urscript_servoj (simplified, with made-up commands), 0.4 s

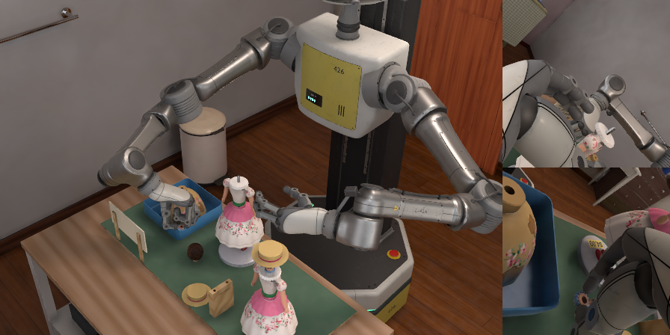R joints 75 22 -57 33 -69 96 57, 696 -16 71, 12 20 -97, -80 60 3, 7, tips 17 34 122, 19 67 124, 7 48 70, -11 46 62. L joints 30 69 -16 108 142 -42 29, 592 219 262, -29 -95 -7, -96 29 0, 58, tips 13 -14 133, 26 -88 135, 7 -88 135, -11 -43 71. Torso joints 522. Base. Camera 1463 1016 1239, -56 -56 -61, -70 71 -1
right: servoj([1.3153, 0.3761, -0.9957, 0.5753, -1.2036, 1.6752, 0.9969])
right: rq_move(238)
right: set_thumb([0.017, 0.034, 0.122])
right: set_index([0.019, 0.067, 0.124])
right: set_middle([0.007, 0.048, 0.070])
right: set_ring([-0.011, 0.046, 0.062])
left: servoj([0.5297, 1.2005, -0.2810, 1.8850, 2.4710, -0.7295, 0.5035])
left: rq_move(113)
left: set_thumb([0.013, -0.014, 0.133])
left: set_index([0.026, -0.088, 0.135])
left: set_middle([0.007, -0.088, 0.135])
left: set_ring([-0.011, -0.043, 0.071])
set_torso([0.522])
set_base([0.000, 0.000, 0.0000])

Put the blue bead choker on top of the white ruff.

right: servoj([1.3611, 0.4003, -0.9808, 0.6123, -1.1834, 1.7088, 1.0556])
right: rq_move(255)
right: set_thumb([0.017, 0.039, 0.121])
right: set_index([0.019, 0.062, 0.121])
left: rq_move(112)
left: set_thumb([0.013, -0.013, 0.133])
set_base([0.000, 0.000, 0.0003])
